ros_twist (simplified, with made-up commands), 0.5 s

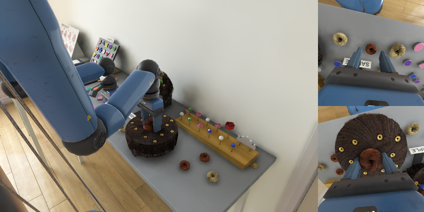R 423 -34 106, 0 -1 -100, -6 100 -1, 62. L 377 219 52, 0 0 -100, -6 100 0, 52. Camera 59 -595 620, 49 68 -54, 80 -59 -2

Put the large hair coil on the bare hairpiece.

right_twist: {linear: {x: 0.000, y: 0.000, z: 0.000}, angular: {x: 0.00, y: 0.00, z: 0.00}}
right_gripper: {position: 0.055}
left_twist: {linear: {x: 0.003, y: 0.002, z: -0.059}, angular: {x: 0.00, y: 0.00, z: 0.00}}
left_gripper: {position: 0.052}
